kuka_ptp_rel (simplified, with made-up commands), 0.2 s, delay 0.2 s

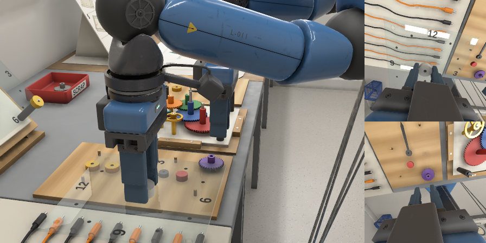R joints -57 18 83 -1 -101 57, 338 174 101, 1 0 -100, 0 -100 0, 26. L joints 34 6 104 0 -110 -34, 401 428 127, 0 0 -100, 0 -100 0, 33. Torso joints 831. Base. Camera 232 913 440, 21 -89 -40, -97 -22 -1

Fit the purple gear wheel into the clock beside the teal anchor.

R: PTP_REL {A1 1.61, A2 0.09, A3 -2.82, A4 0.67, A5 2.55, A6 -1.50}
L: PTP_REL {A1 -0.22, A2 0.22, A3 -0.39, A4 -0.08, A5 0.09, A6 0.19}
L: GRIP(0.0)
